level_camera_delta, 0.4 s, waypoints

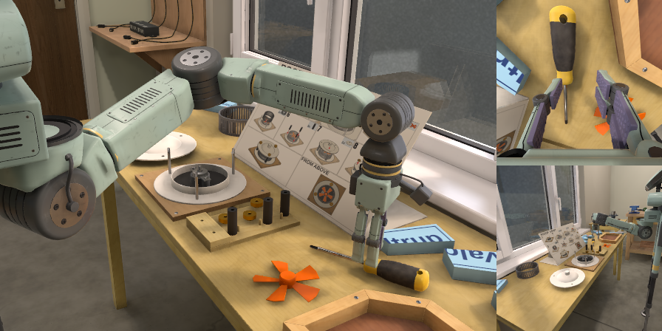R 227 498 774, 1 100 0, -55 1 -84, 50. Base. Camera 568, 0 40 92, 100 -1 0

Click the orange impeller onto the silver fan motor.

R365507486499486501500 B500500500
